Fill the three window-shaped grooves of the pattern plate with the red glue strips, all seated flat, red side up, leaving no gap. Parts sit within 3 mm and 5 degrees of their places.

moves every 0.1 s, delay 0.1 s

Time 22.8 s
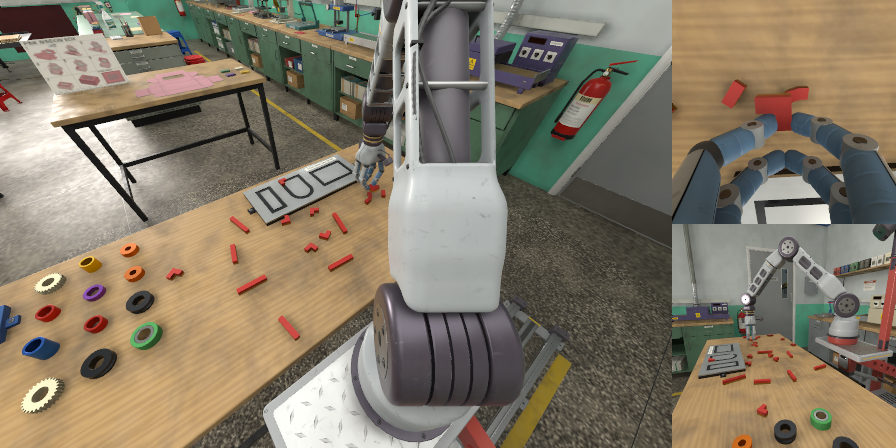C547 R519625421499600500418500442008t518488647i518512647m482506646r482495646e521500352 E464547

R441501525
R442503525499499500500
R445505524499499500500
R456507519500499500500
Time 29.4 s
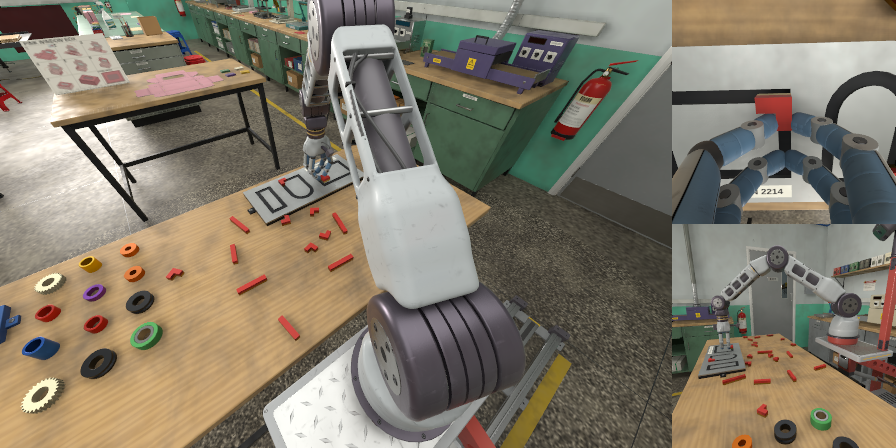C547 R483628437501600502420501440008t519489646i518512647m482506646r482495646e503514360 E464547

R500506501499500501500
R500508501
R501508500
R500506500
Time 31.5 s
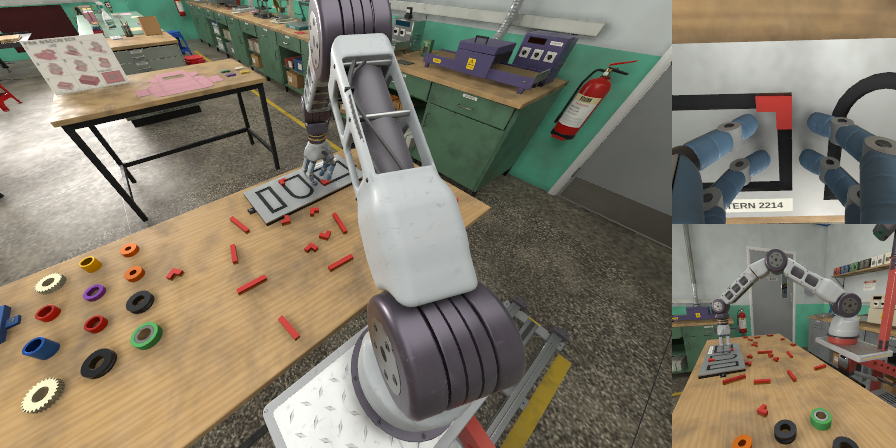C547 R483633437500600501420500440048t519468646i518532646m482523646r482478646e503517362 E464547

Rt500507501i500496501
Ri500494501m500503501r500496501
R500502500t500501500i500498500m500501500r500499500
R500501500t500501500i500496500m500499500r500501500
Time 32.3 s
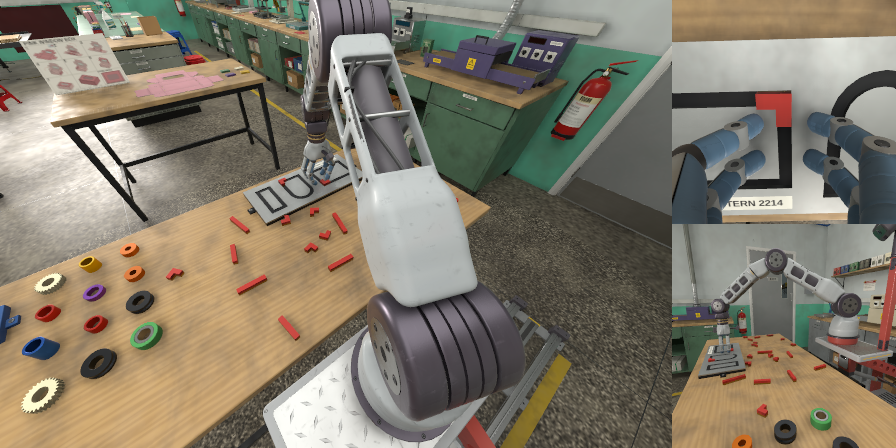C547 R483632438500600501420500440031t519478646i518525646m482522646r482477646e503516361 E464547

R501484500i500501501m500504501r500497501
R507485498500503500500t500499500
R518490494501506500500
R531495489501510500500
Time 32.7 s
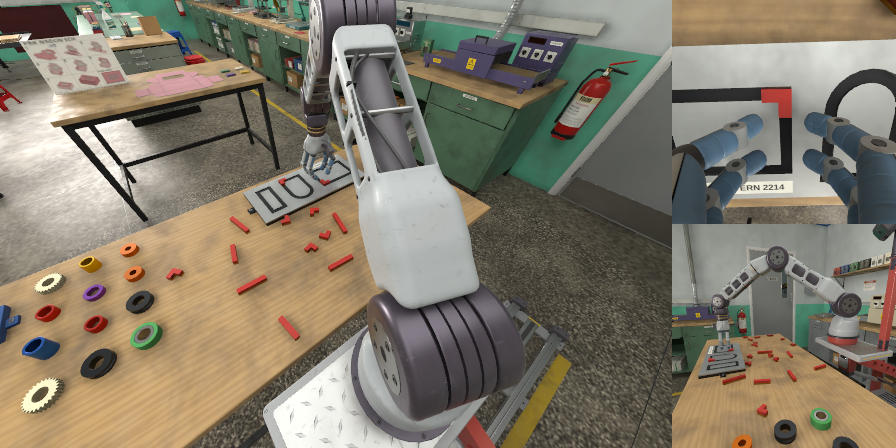C547 R485626437500600501418500442035t518475646i518526647m482525646r482475647e505511359 E464547

R544498484501515501500
R552499482501518501500
R555500480501518500500
R554503480501518500500
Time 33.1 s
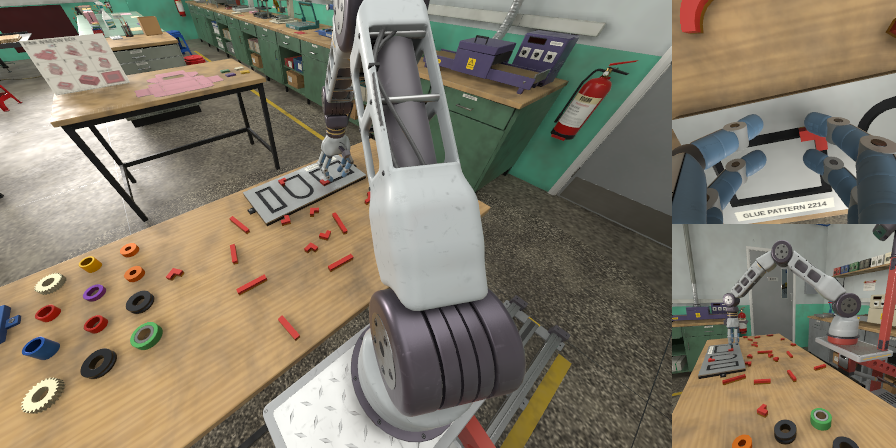C547 R504625430499600503407500462035t518475646i518526647m482525647r482475647e516503354 E464547

R554506481501518500500
R546511484500515500500
R534513488500511500500
R521512492500507500500
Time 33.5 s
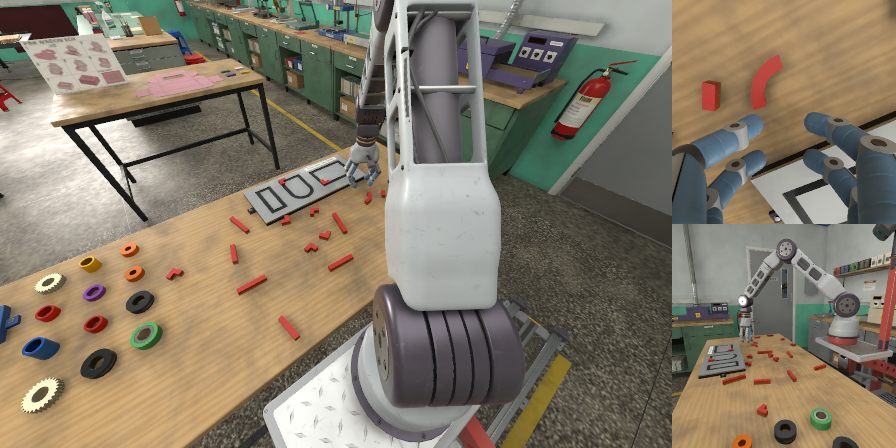C547 R525628423499600505401500485035t518475646i518526647m482525647r482475647e527500352 E464547

R510508496
R502505499
hold
hold
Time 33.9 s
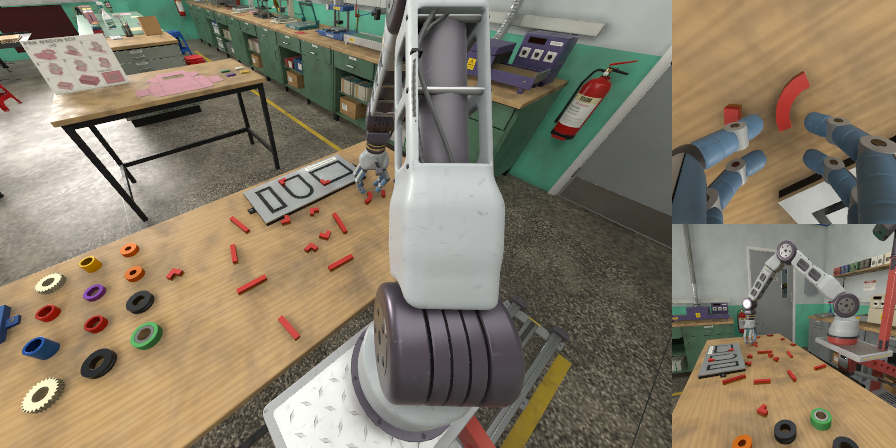C547 R529632421499600505401500489035t518475646i518526647m482525647r482475647e528501353 E464547

hold
R500505500t500502500i500496500m500497500r500503500
R500511500t500504500i500495500m500495500r500505500
R500512500i500495500
R500509500t500504501i500495500m500495500r500505500
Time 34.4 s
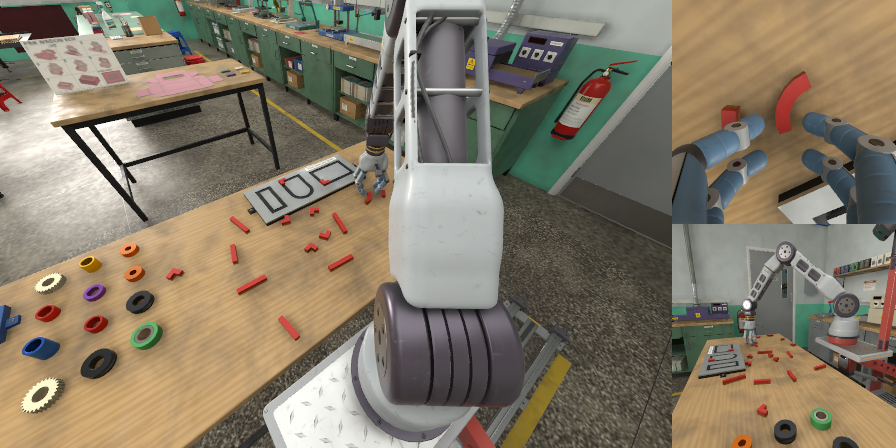C547 R529635421499600505401500489029t518478646i518522647m482522647r482478647e528503355 E464547

R500504500501501500500t500504501i500495500m500495500r500505500
Rt500504500i500495500m500495500r500505500
R500500500500500500500t500506500i500495500m500495500r500505500
Rt500506500i500495500m500495500r500505500
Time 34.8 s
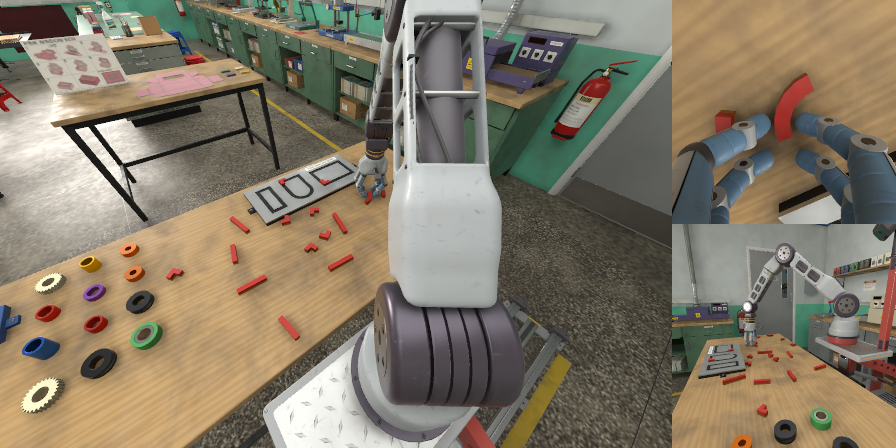C547 R529636421499600506400500490018t518482647i518517647m482517647r482484647e528503355 E464547

Rt500505500i500495500m500495500r500505500
Rt500506500i500495500m500495500r500505500
Rt500501500i500499500m500495500r500505500
Rm500495500r500505500
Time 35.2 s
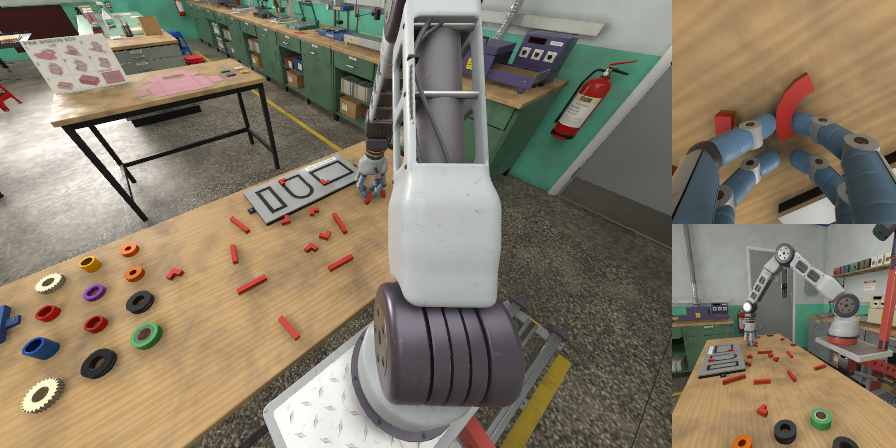C547 R529636421499600505401500490010t518487648i518513648m482511647r482489647e528503355 E464547

Rm500495500r500505500
Rt500503499i500496499m500499500r500501500
Rt500508497i500490496m500494497r500506497
Rt500512495i500484493m500488493r500512493
Rt500514494i500481492m500485492r500515492
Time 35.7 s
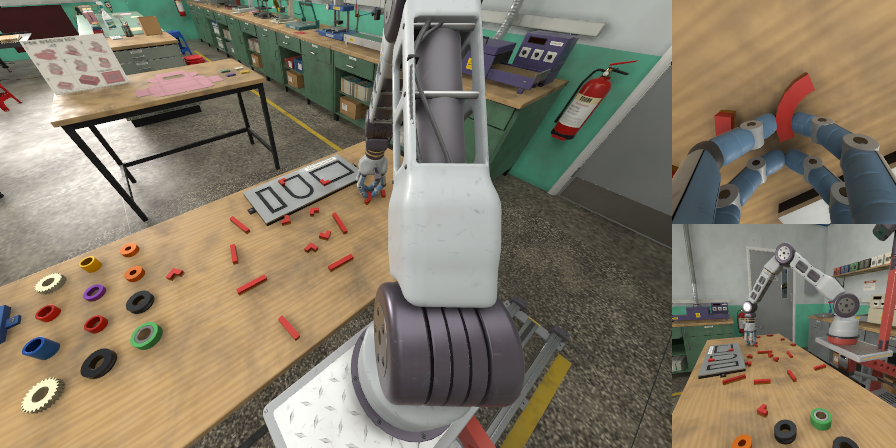C547 R529636421499600505401500490008t518488647i518513647m482506645r482494646e528503355 E464547

hold
hold
R500493500
R500486500
R500478501
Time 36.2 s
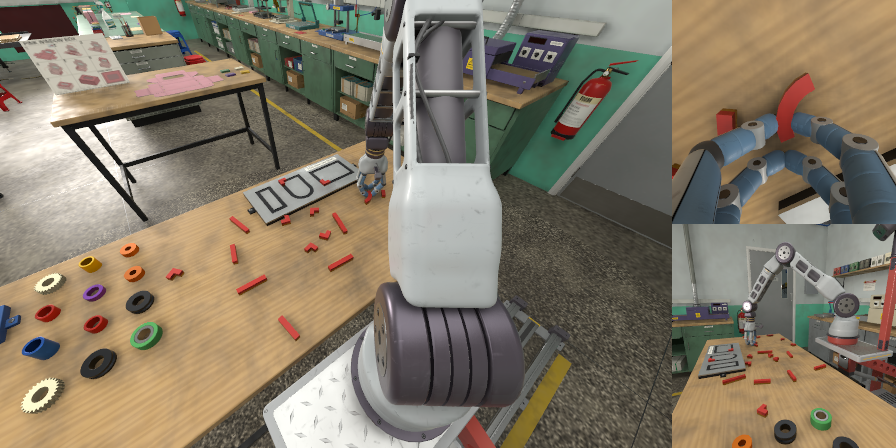C547 R529633421499600505401500490008t518489647i518513647m482506645r482495645e528502354 E464547

R497475501
R486479502499499500500
R472489503499498500500
R456496506499497499500
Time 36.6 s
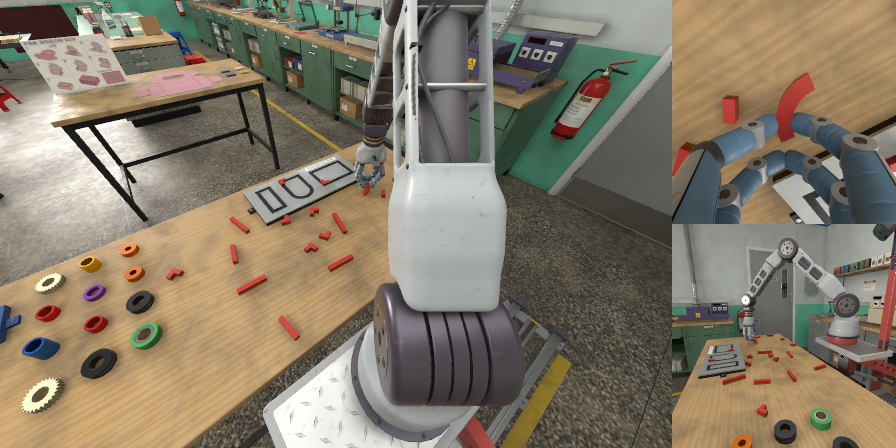C547 R523625422499600505401500488008t518489647i518513647m482506645r482495645e525498350 E464547

R444498508498496499500
R437500508498496500500
R437501508498496500500
R438503508498496500500
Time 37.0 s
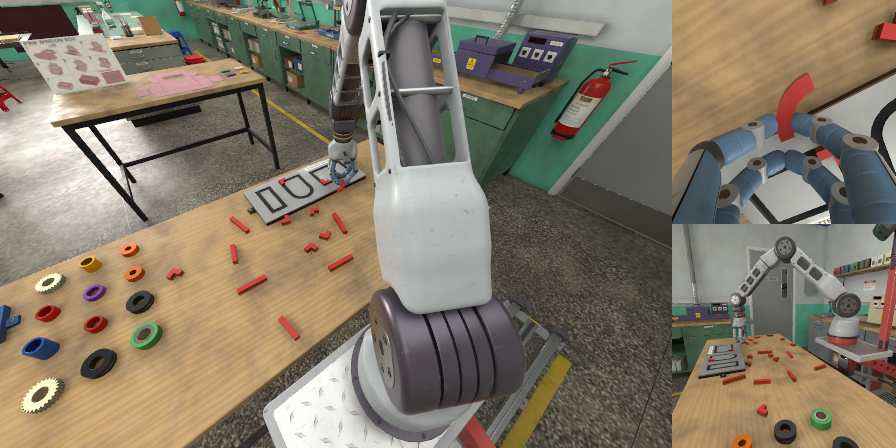C547 R497625426500600502402501483008t518489647i518513647m482506645r482495645e511502353 E464547

R441506507498496500500
R453506506499497501500
R468507504499498501500
R484506502
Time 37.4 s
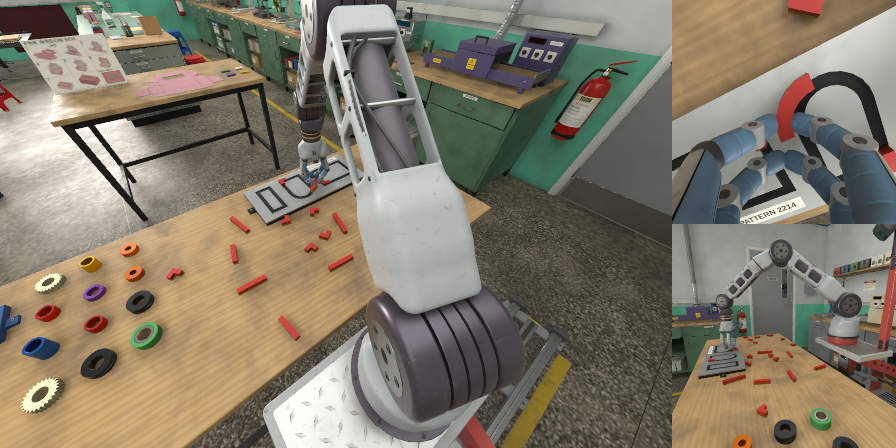C547 R477627428500600500402500478008t518489647i518513647m482506645r482495645e500509356 E464547

R494504501500499500500
hold
hold
hold
R500502500500500501500
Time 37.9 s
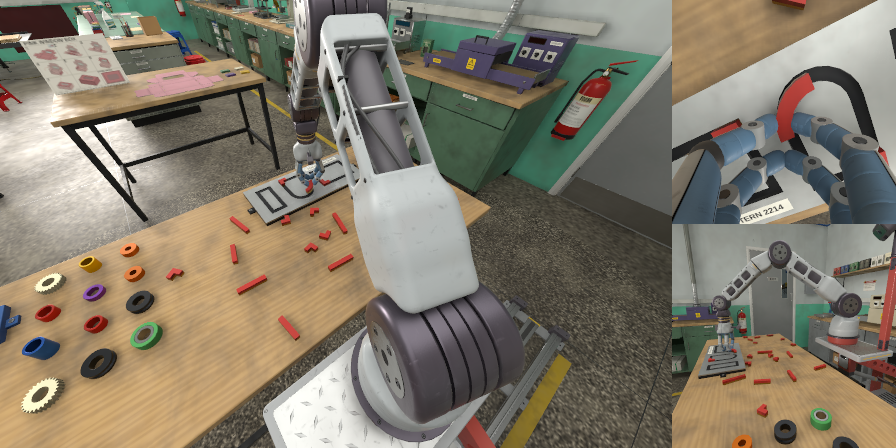C547 R476628428500600500403500477008t518489647i518513647m482506645r482495645e499510356 E464547

R500505500
R501507500
R500507500
R500507500
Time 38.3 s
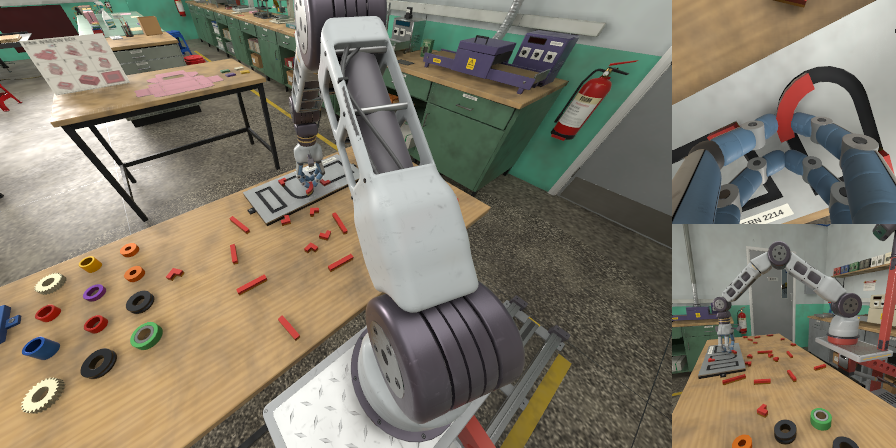C547 R476631428500600500403499477008t518489647i518513647m482506645r482495645e499512357 E464547

R500506500
R500504500
R500502500
R500501500
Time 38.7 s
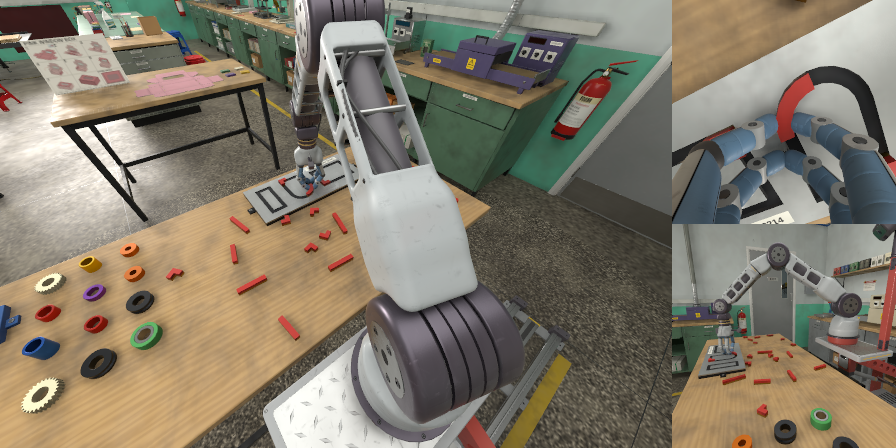C547 R476633429499600500403499477008t518489647i518512647m482506645r482495645e499513358 E464547

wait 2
R500498500
R500494500
R500489500
R500488500
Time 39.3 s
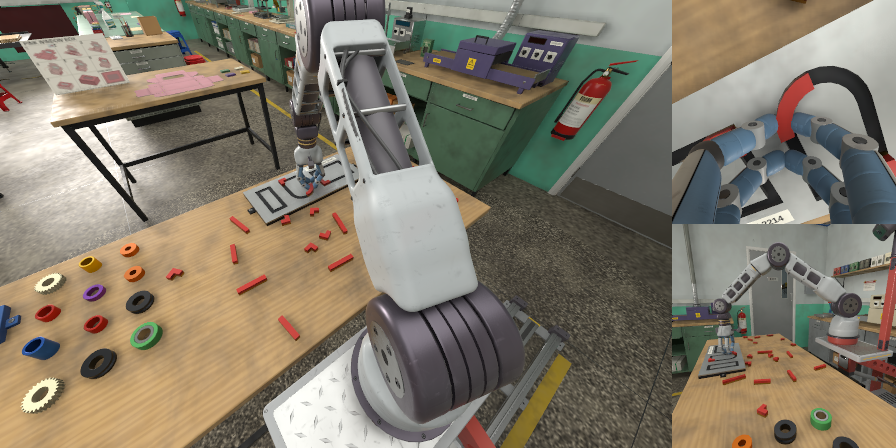C547 R476631428500600500403499477008t518489647i518513647m482506645r482495645e499511357 E464547

R500492500
hold
R500499500499500500500
hold
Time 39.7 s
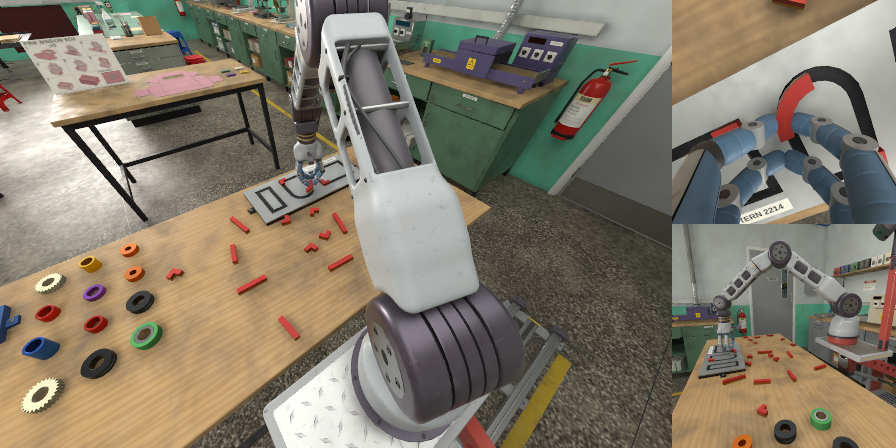C547 R476628428500600500403499477008t518489647i518513647m482506645r482495645e499510356 E464547

hold
R500502500
R500505500500500499500
R500507500
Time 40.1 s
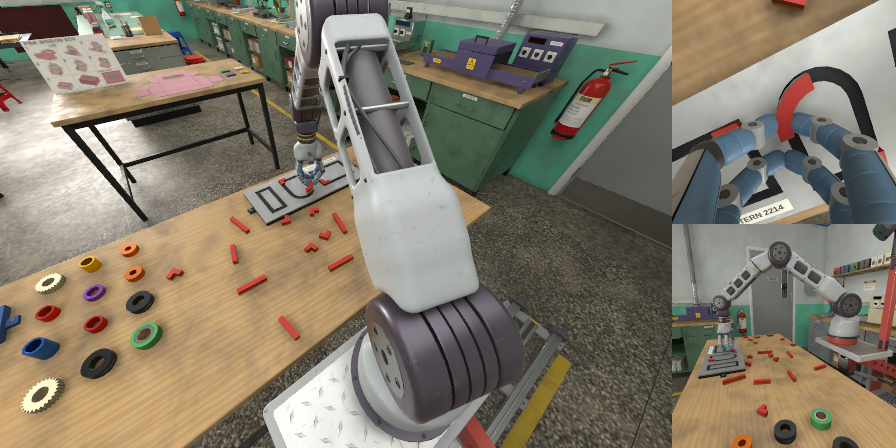C547 R476629428500600499403499477008t518489647i518513647m482506645r482495645e499511357 E464547

R500507500
R500507500
R500506500
R500504500
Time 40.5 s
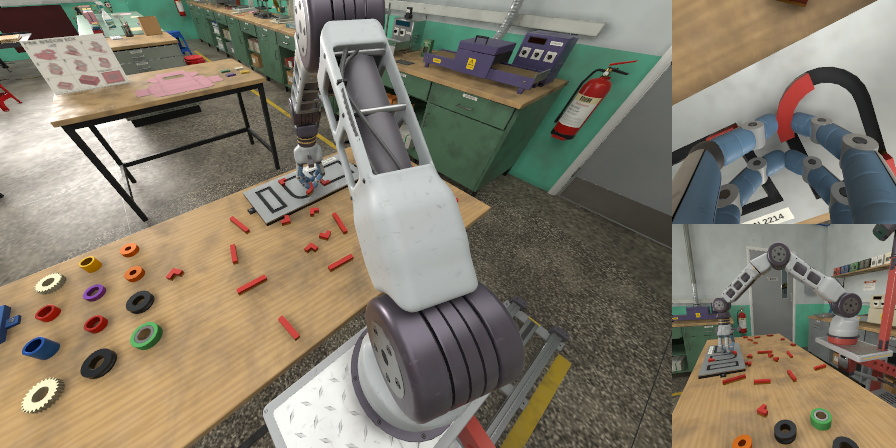C547 R476632428500600499403500477008t518489647i518513647m482506645r482495645e499513358 E464547

R500502500
hold
hold
R500501500t500509496i500485494m500490495r500510495
Rt500503499i500495498m500496498r500504498
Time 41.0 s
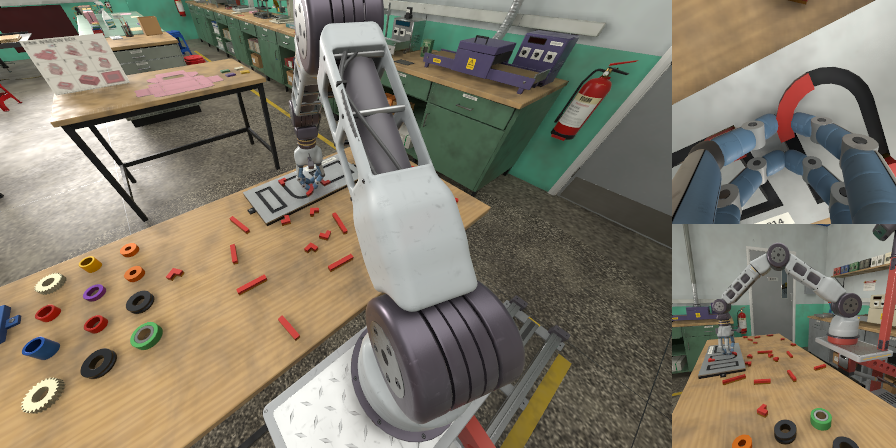C547 R476633428500600499403500477008t518489647i518513647m482506645r482495645e499513358 E464547

Rt500499500i500501500m500501500r500499500
hold
Rt500499500i500501500m500501500r500499500
Ri500501500
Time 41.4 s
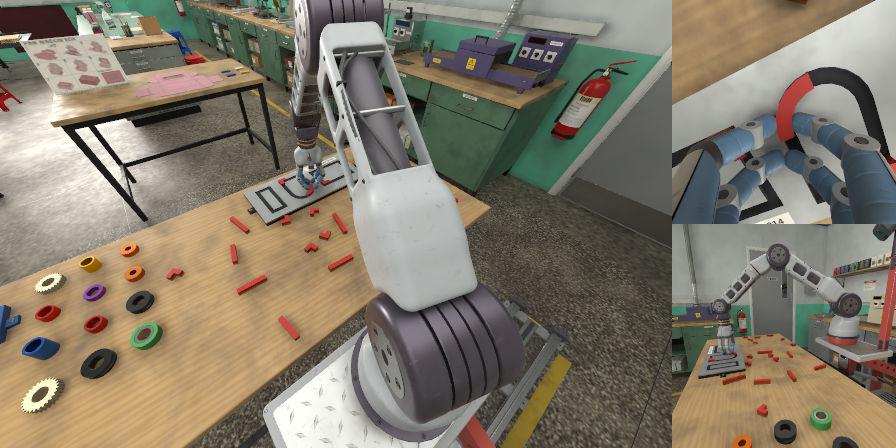C547 R476633428500600499403500477011t518487647i518514647m482508646r482493646e499513358 E464547

R500499500t500497500i500503500m500503500r500497500
R500496500t500493499i500507500m500508500r500491500
R500493500t500490499i500510499m500512500r500487500
R500491500t500490500i500510500m500514501r500486501
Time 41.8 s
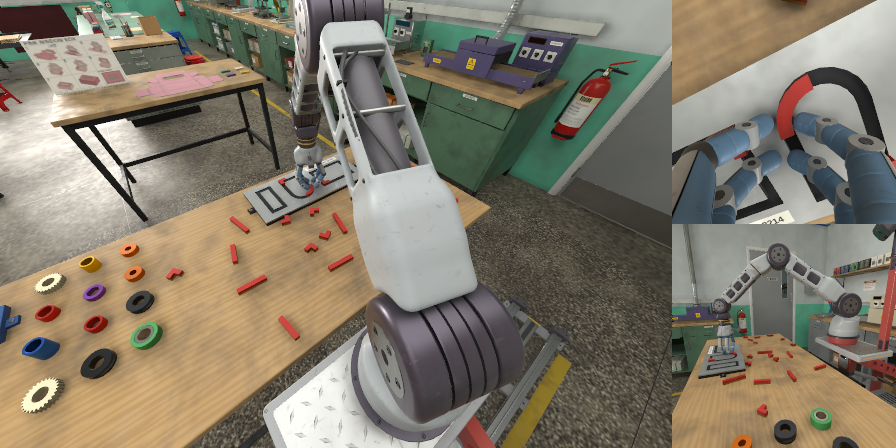C547 R476631428500600499403500477023t518481646i518520647m482514646r482486646e499512357 E464547

R500488500m500511501r500489501
R502485498500501500500i500503500
R510487491500504500500
R520493482500507500500
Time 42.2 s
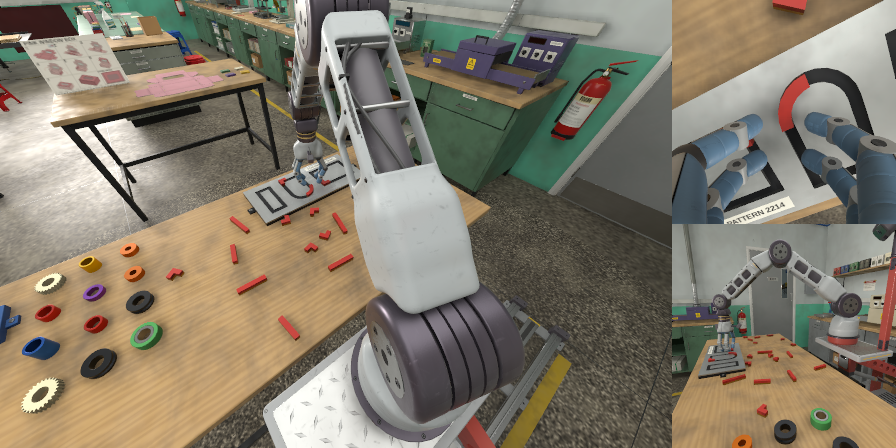C547 R477626427500600499402500480036t518474647i518526647m482524647r482475647e500508355 E464547

R531497471501511500500m500501500
R540499463501514500500
R545499459500516499500
R545499458500516499500
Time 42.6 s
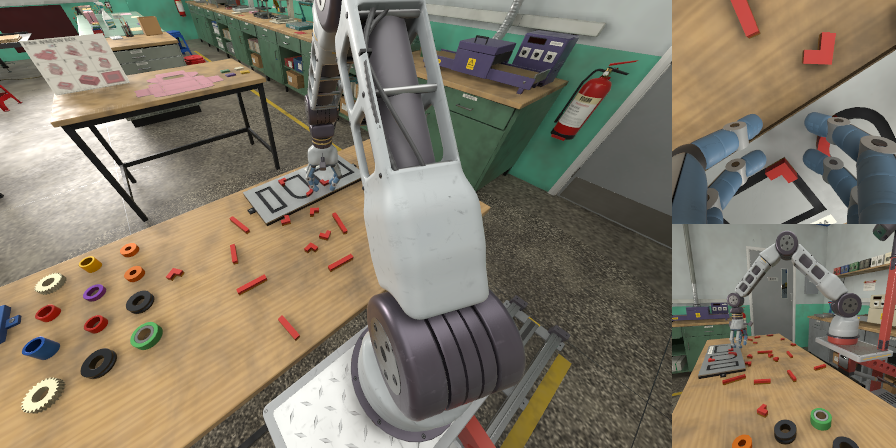C547 R493625412500600500400500499036t518474647i518526647m482525647r482475647e509496347 E464547

R545499458500516499500
R545500458500516499500
R545500458500516500500
R545499458500516500500
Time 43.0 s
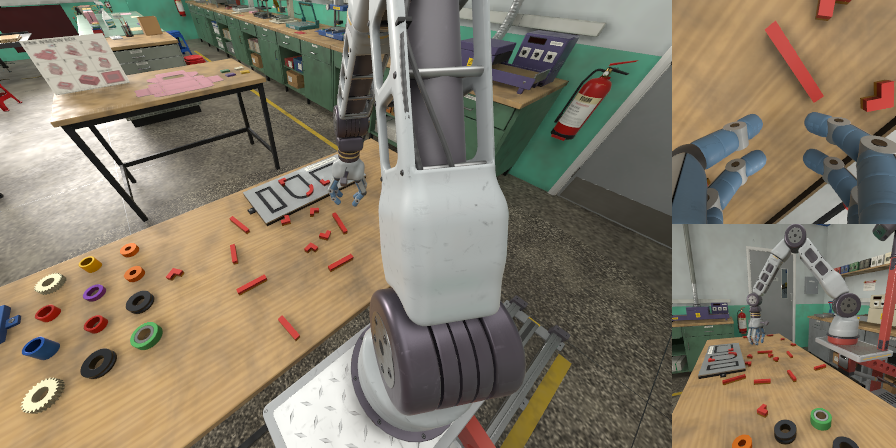C547 R513625394500600501403500523036t518474647i518526647m482525647r482475647e519487337 E464547

R545500458500516499500
R544500458500516499500
R544500458500516499500
R544501459500516499500
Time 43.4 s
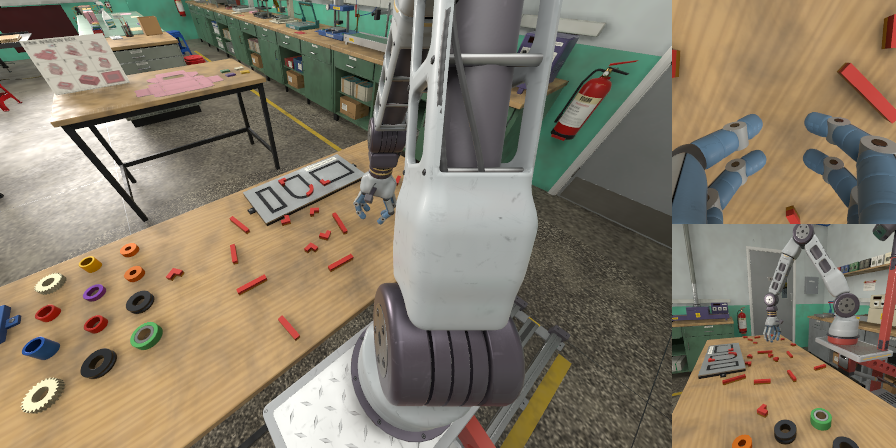C547 R532625376501600502411500546036t518474647i518526647m482525647r482475647e529480329 E464547

R544504460500516499500
R542508461500515500500
R533512469500512500500
R522514479500508499500t500501500
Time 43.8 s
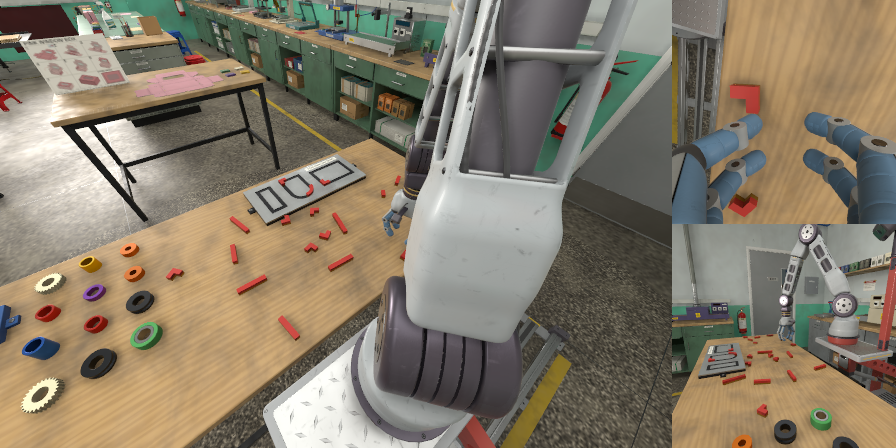C547 R550628360501600502423499564036t518474647i518526647m482525647r482475647e540478324 E464547

R511511490500504499500
R504506496
hold
hold
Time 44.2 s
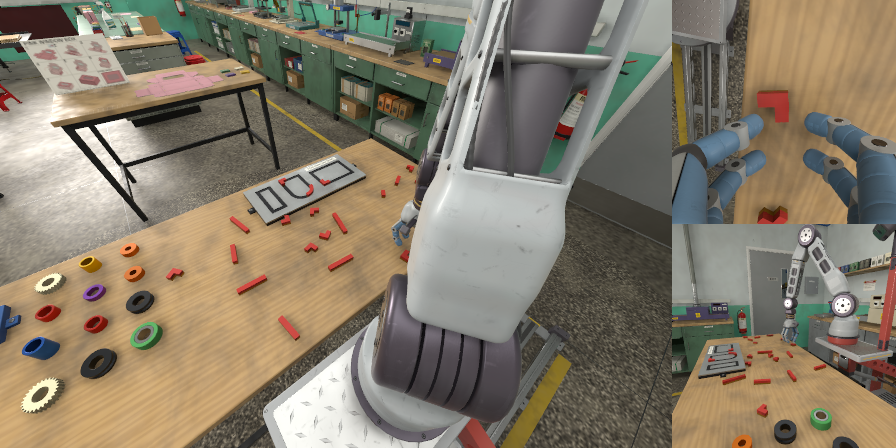C547 R553632357502600502426500567035t518475647i518526647m482525647r482475647e542480326 E464547

hold
R501506500t500504500i500497500m500496500r500504500
R502512500t500506500i500495500m500495500r500505500
R501512501t500506500m500495500r500505500
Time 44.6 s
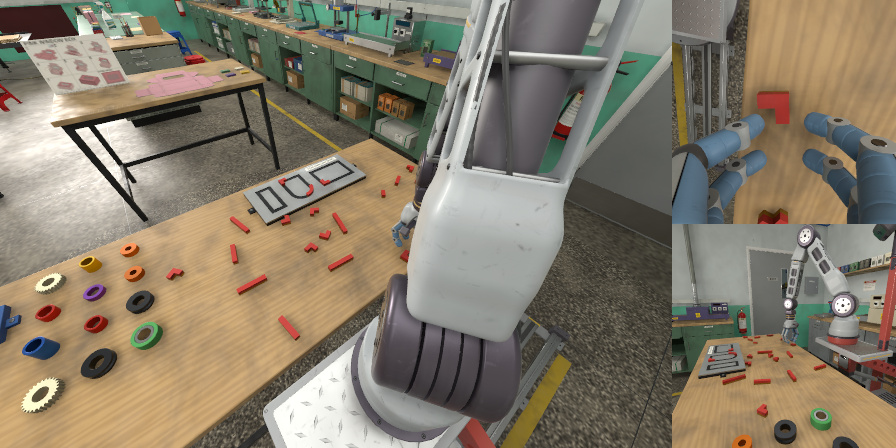C547 R553634357502600502425500567029t518478647i518524647m482523647r482478647e543482328 E464547

R500508500t500506500i500495500m500495500r500505500
R500505500t500506500i500495500m500495500r500505500
Rt500506500i500495500m500495500r500505500
Rt500506500i500495500m500495500r500505500
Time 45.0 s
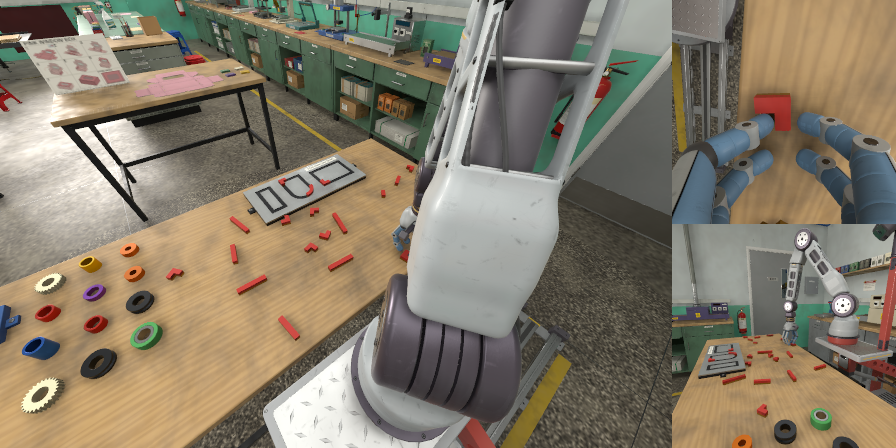C547 R553637357502600502425500567016t518486647i518518647m482517647r482483647e544483331 E464547

Rt500506500i500495500m500495500r500505500
Rt500506500i500495500m500495500r500505500
Rt500501500i500499500m500495500r500505500
Ri500500499m500495500r500505500
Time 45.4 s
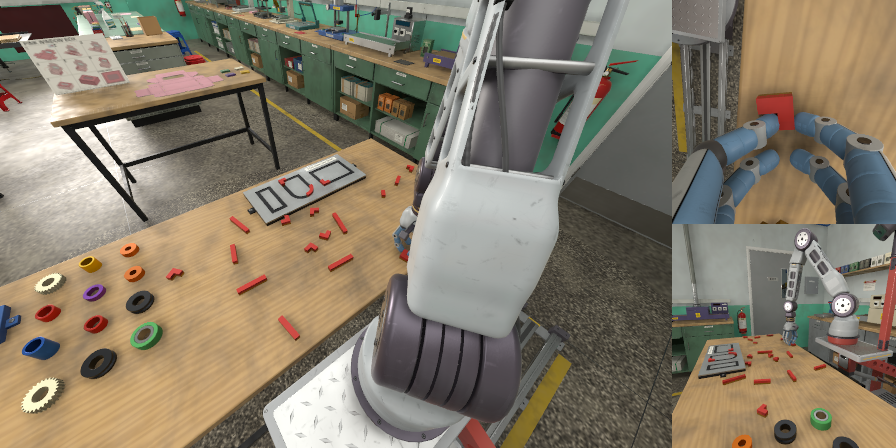C547 R553637357502600502425500567010t518490648i518516647m482511647r482489647e544483331 E464547

Rm500495500r500505500
Rm500495500r500506500
Rt500505498i500495498m500497498r500503498
Rt500509496i500489496m500492495r500508495
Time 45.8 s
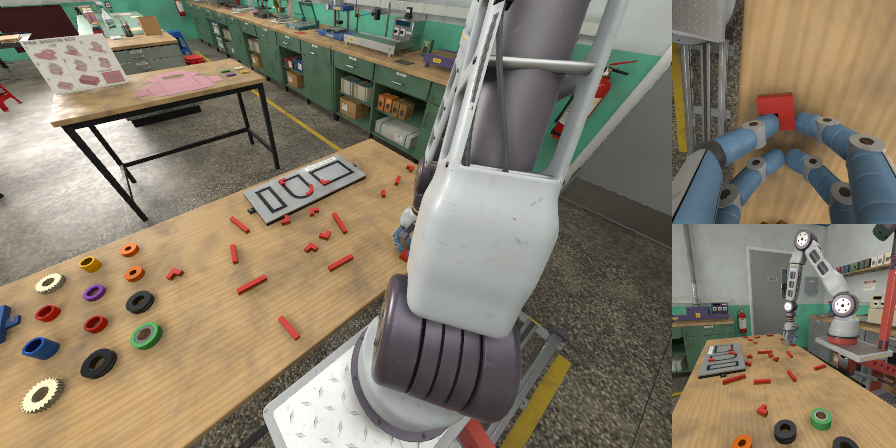C547 R553637357502600502426500567011t518490647i518517647m482507647r482493647e544483331 E464547

Rt500513494i500483493m500486492r500514492
Ri500482493m500485493r500514493
hold
hold
R500493500
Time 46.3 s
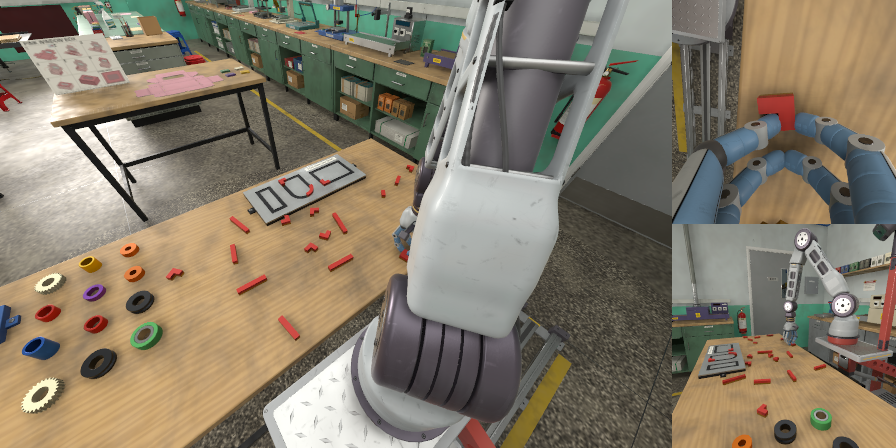C547 R553637357502600502426500567008t518491646i518515646m482505645r482495645e544483331 E464547

R500486500m500487493
R500477501
R498474504500502500500
R494479514500507500500
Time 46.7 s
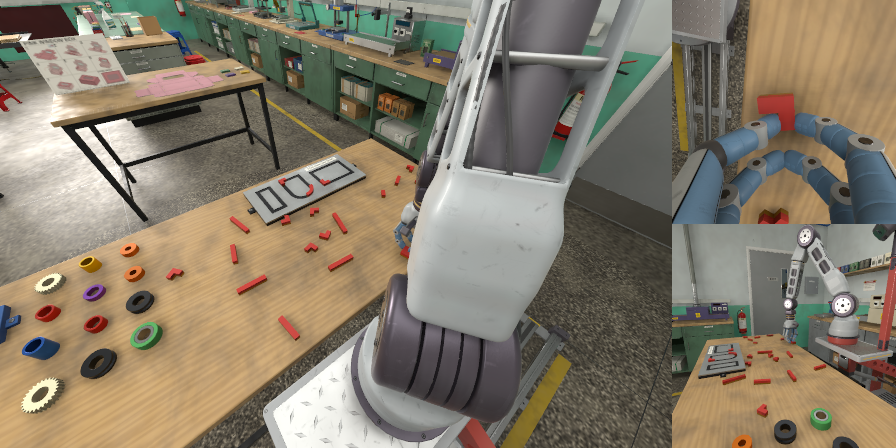C547 R553629357502600502426500567008t518491646i518515646m482505645r482494645e541478322 E464547

R488488526500513500500
R481495542500521501500
R475499554501527501500
R473501560501530501500
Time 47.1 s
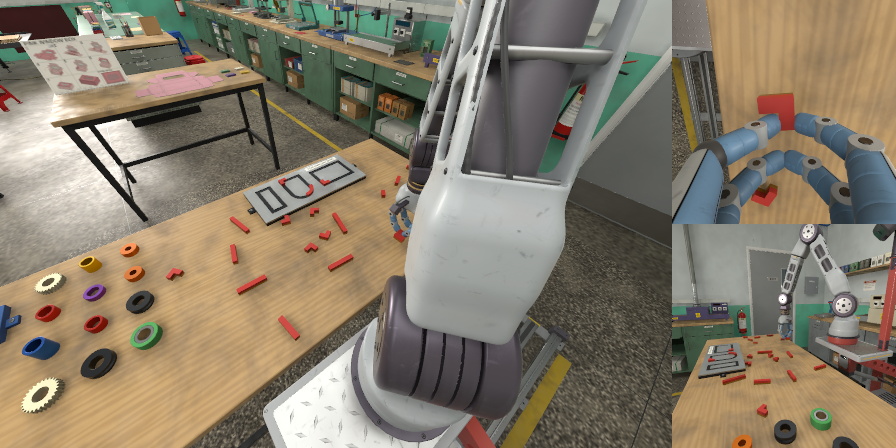C547 R547625371502600502444499583008t518491646i518515646m482505645r482494645e536480327 E464547

R472500561501530501500
R472500562501530501500
R472500561501531501500
R472501561502531502500
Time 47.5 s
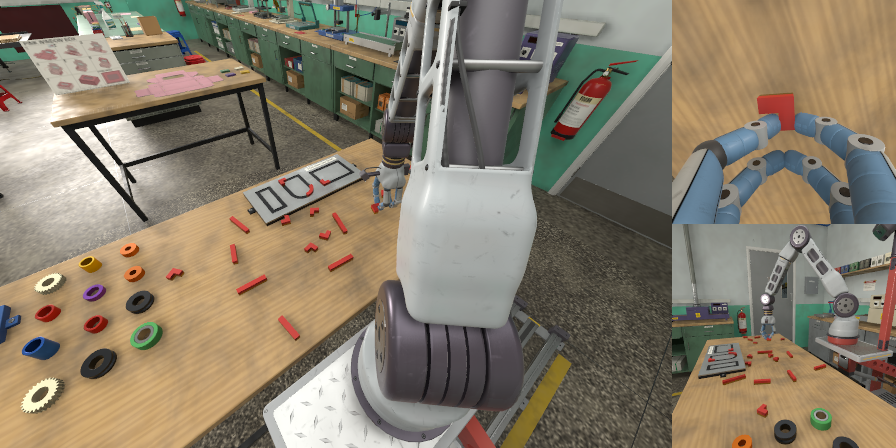C547 R535624398502600502486498599008t518491646i518515646m482505645r482494645e529488340 E464547

R472501561502530502500
R472500561501530502500
R472500561501531502500
R473501562501531502500
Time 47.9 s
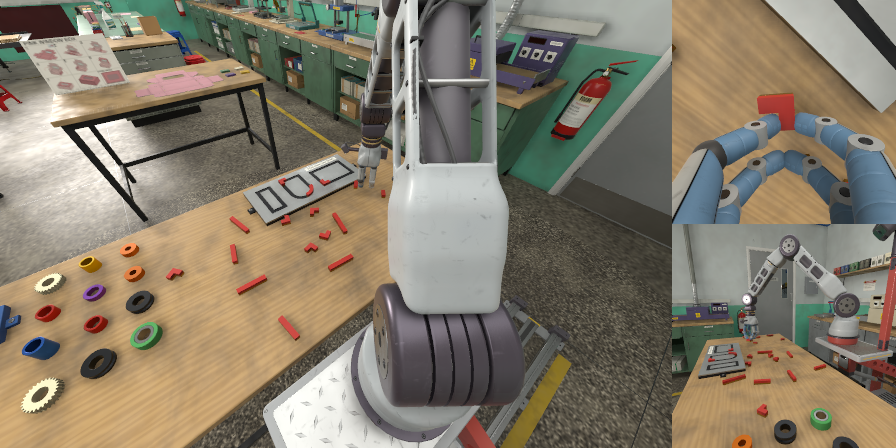C547 R522624424500600503531497595008t518491646i518515646m482505645r482494645e523501353 E464547

R472502561501530502500
R472503560501530502500
R474505557502528502500
R480508546502522502500
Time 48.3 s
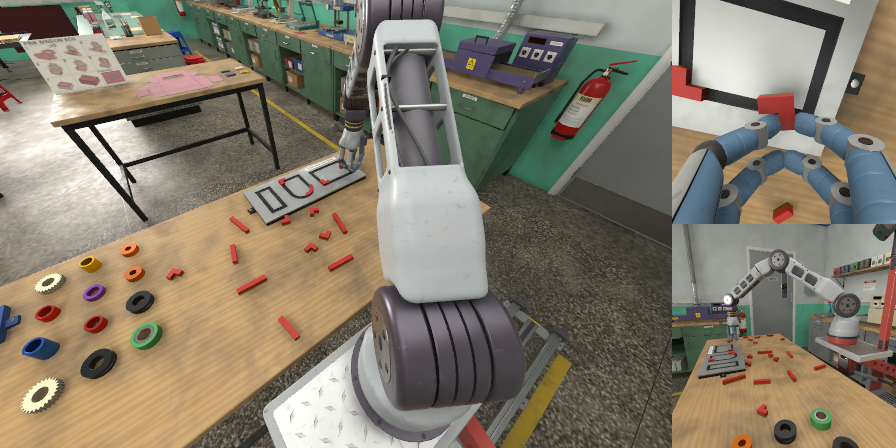C547 R510625450499600503570498571008t518491646i518515646m482505645r482494645e518521366 E464547

R486509532501515502500
R493506517501508501500
R498503506501503501500
R500500501
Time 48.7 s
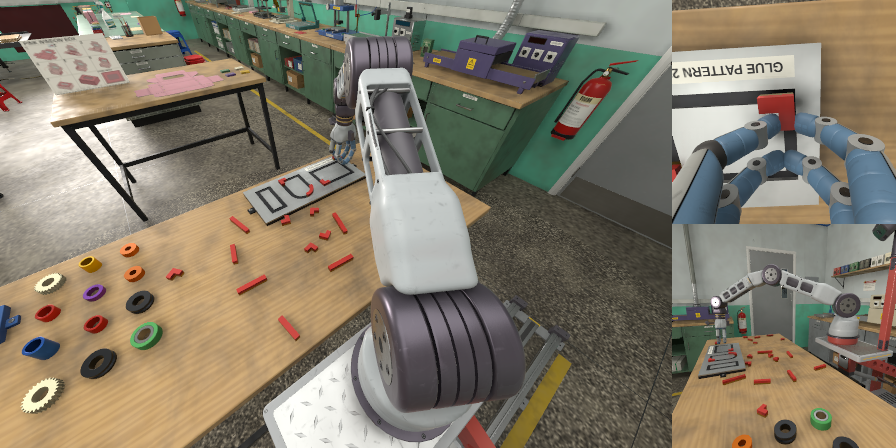C547 R505629461498600504582499557008t518491646i518515646m482505645r482494645e516532371 E464547

hold
hold
R501502500498500499500
R502504500497500499500
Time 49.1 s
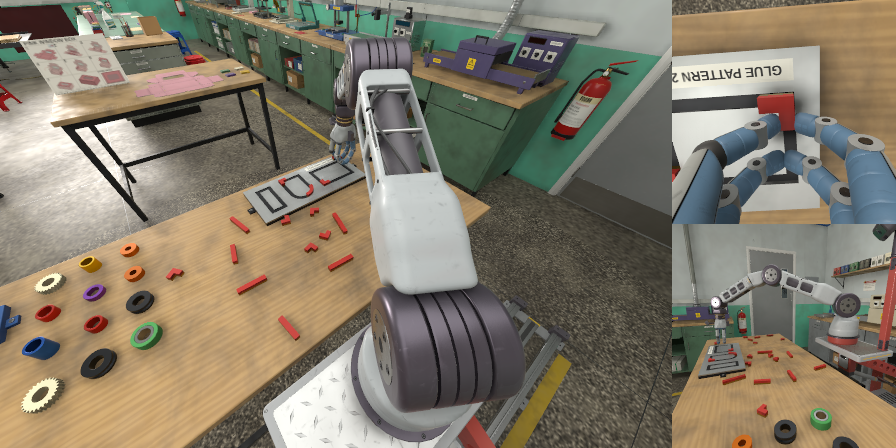C547 R505629462497600505583500556008t518491646i518515646m482505645r482494645e516532372 E464547

R501507500498500499500
R501507500
R500507500
R500505500
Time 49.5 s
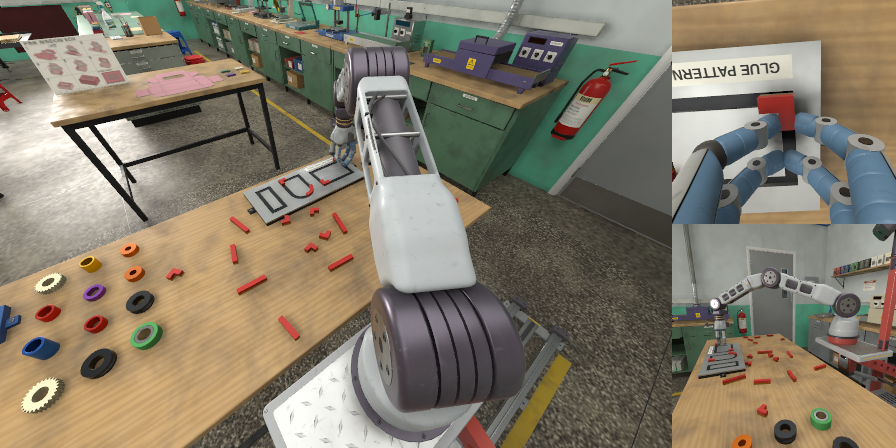C547 R506631462499600502583500556008t518491646i518515646m482505645r482494645e516535373 E464547

R500504500
R500503500
hold
hold
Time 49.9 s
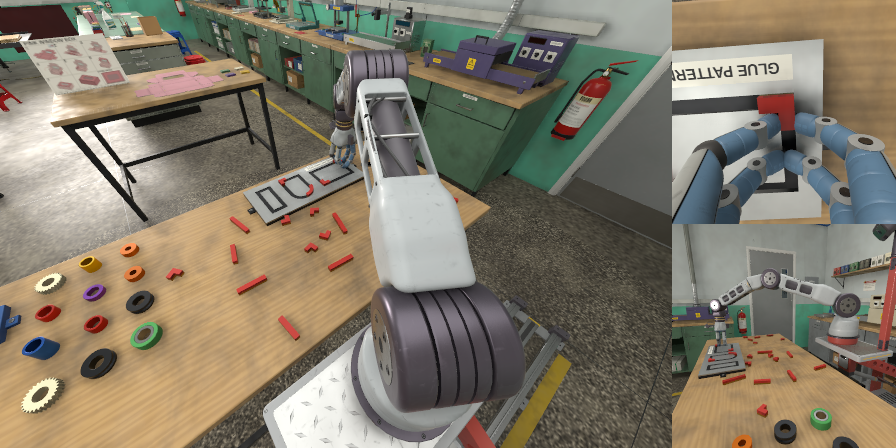C547 R506633462498600502583500556008t518491646i518515646m482505645r482494645e516536373 E464547

R500501500t500509496i500487495m500490495r500510495
R500502500t500503499i500495499m500496499r500504499
Rt500499500i500501500m500501500r500499500
R500501499
Rt500499500i500501500r500499500
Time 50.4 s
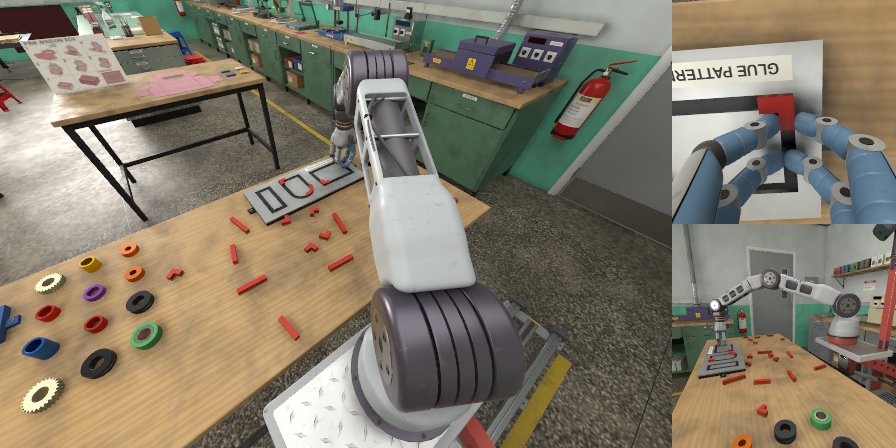C547 R506633462498600502583500556011t518490647i518517646m482507646r482493646e516536373 E464547

Rt500499500m500501500r500499500
R501500499t500497500i500503500m500503500r500497500
R502497498t500491500i500507500m500508500r500490500
R501493499t500486500i500513500m500512501r500486501
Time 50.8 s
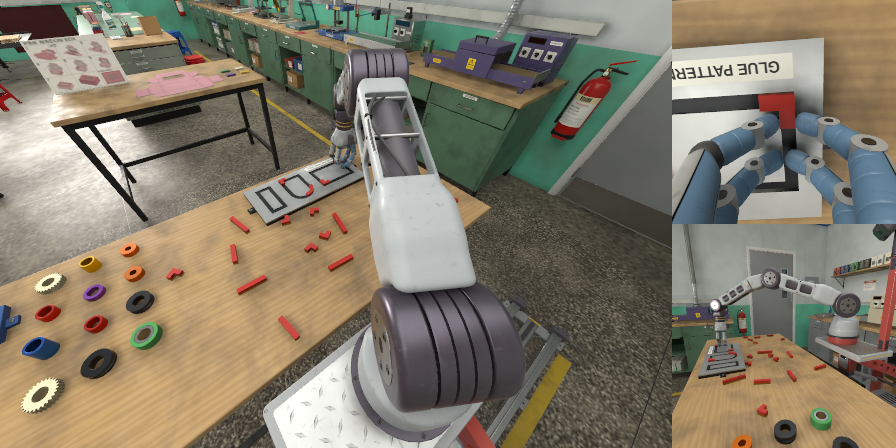C547 R506632461499600502583500556017t518486647i518520646m482510646r482490646e516535372 E464547

R500489500t500488500i500513500m500514501r500485501
R501486500i500508500m500511501
R504484500499502500500i500502500
R514487499499507500500i500498500
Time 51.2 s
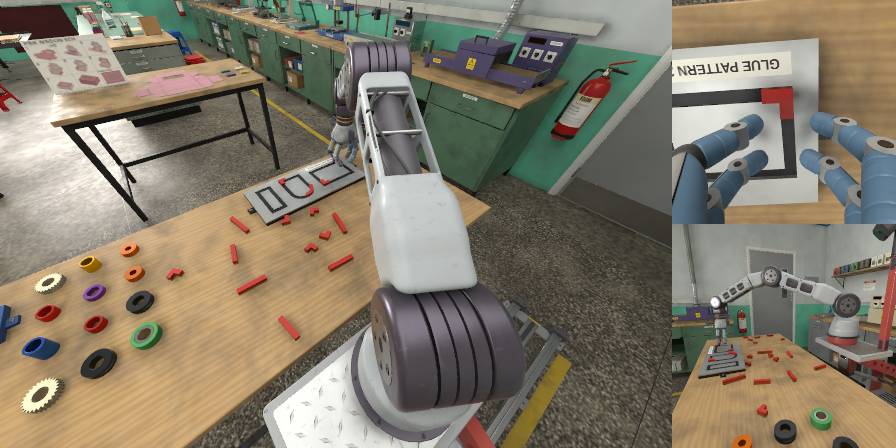C547 R507627461499600502583500555040t518475647i518531646m482524647r482476647e516532372 E464547

R527492497499513500500i500497500
R544496494499520500500i500497500m500501500
R556500493499526500500i500497500
R563500493499529500500i500497500
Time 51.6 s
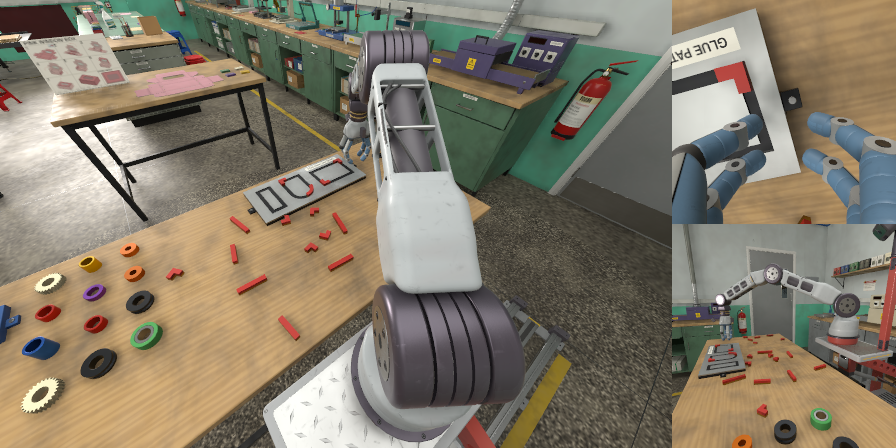C547 R524625459499600501595501530037t518475647i518528646m482525647r482475647e526528370 E464547

R563500492499530500500
R563500492498530500500
R563501492498530499500
R563505493498529499500
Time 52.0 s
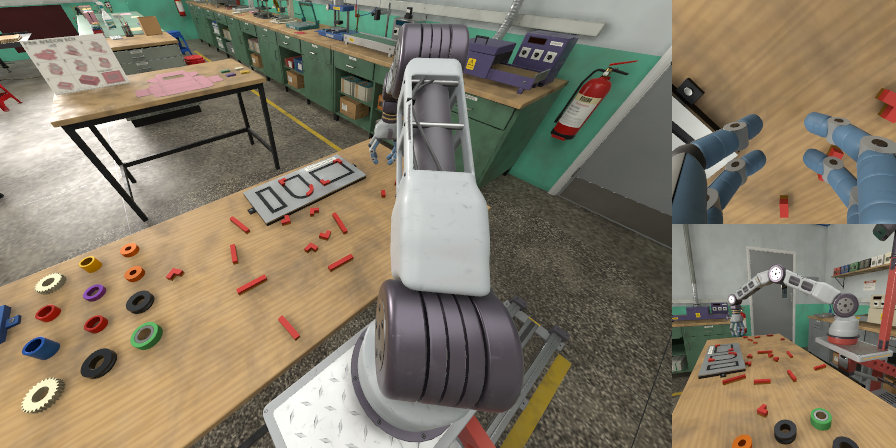C547 R552625455498600499599502485035t518475647i518526646m482525647r482475647e540527369 E464547

R559509493498528499500
R547513494498522499500
R532513496499515499500
R516511498500508499500
